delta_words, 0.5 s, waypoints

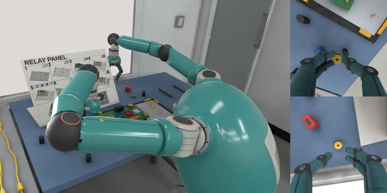R -150 559 1292, 0 100 -1, -88 -1 -47, 30, tips 0 -24 145, 12 23 146, -12 23 147. L -173 547 744, -1 100 0, 86 1 -51, 13, tips 0 15 145, 12 -15 146, -12 -16 146. Base. Camera 623, 4 46 89, 100 -8 0

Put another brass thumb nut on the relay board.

R right 0t500500500i500499500m500500500 L right 69 up 4 away 85 ccw 56 close 12t500479489i500517493m500518492 B500500500
